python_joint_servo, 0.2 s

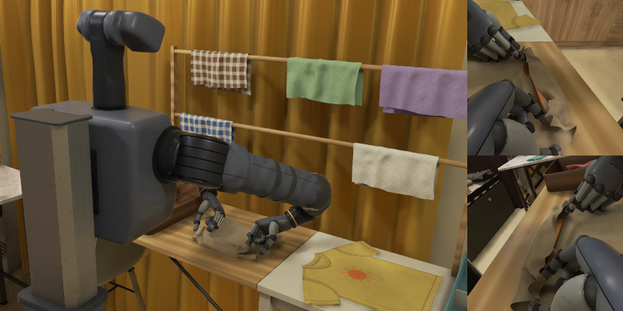R joints 66 33 -98 51 141 -91 -60, 446 -197 23, -77 9 -63, 11 99 0, 16, tips 15 25 124, 15 68 126, 6 43 74, -10 40 66, -21 39 59. L joints 70 -2 -111 22 -31 96 114, 473 10 25, -71 11 -69, 15 99 0, 15, tips 15 -26 124, 16 -68 125, 6 -44 74, -10 -40 66, -21 -39 60. Torso joints 702. Base. Camera -715 -689 680, 86 43 -28, 46 -89 4
right.servo_j([1.156, 0.581, -1.705, 0.884, 2.466, -1.589, -1.050])
right.gripper.move(0.016)
right.move_thumb(0.015, 0.025, 0.124)
right.move_index(0.015, 0.068, 0.126)
right.move_middle(0.006, 0.043, 0.074)
right.move_ring(-0.010, 0.040, 0.066)
right.move_little(-0.021, 0.039, 0.059)
left.servo_j([1.219, -0.042, -1.937, 0.380, -0.539, 1.670, 1.982])
left.gripper.move(0.015)
left.move_thumb(0.015, -0.026, 0.124)
left.move_index(0.016, -0.068, 0.125)
left.move_middle(0.006, -0.044, 0.074)
left.move_ring(-0.010, -0.040, 0.066)
left.move_little(-0.021, -0.039, 0.060)
torso.move(0.702)
base.move(0.000, 0.000, 0.000)

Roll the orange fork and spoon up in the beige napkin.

right.servo_j([1.171, 0.602, -1.698, 0.922, 2.442, -1.547, -1.062])
right.move_thumb(0.015, 0.024, 0.124)
right.move_index(0.015, 0.069, 0.125)
right.move_middle(0.006, 0.044, 0.074)
left.servo_j([1.233, 0.011, -1.853, 0.481, -0.633, 1.604, 1.997])
left.move_thumb(0.015, -0.025, 0.124)
left.move_index(0.015, -0.069, 0.125)
left.move_middle(0.006, -0.043, 0.074)
left.move_little(-0.021, -0.039, 0.059)
